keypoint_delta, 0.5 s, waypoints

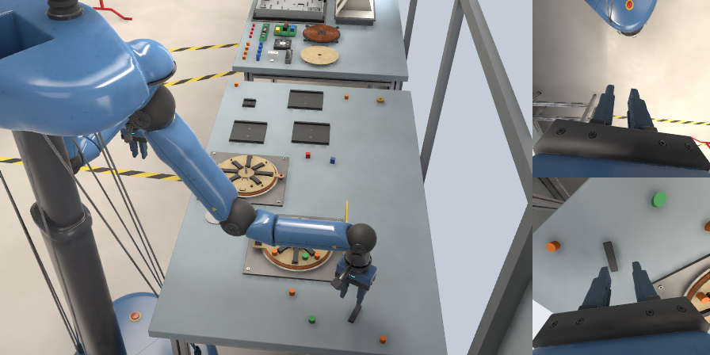R 231 1253 976, 0 100 1, -87 -1 50, 37. L -456 1283 1635, 0 100 0, -97 0 24, 25. Base. Camera 2174, 0 65 76, 100 0 0

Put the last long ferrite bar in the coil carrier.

R511528484501500499500501498 L500500500 B500500500
